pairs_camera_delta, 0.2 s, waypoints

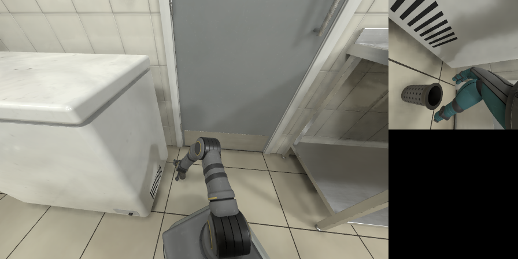R -104 273 978, 28 48 83, -74 -44 51, 78, tips 12 -6 104, 18 84 105, 3 85 105. Base. Camera 1008, 0 -75 -66

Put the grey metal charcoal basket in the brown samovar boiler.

position x=+7 y=+20 z=+20 rotation rx=+0.1 ry=+0.0 rz=+0.0 grip=-1 thumb thumb_x=+0 thumb_y=+0 thumb_z=+0 index index_x=+0 index_y=+0 index_z=+0 middle middle_x=+0 middle_y=+0 middle_z=+0
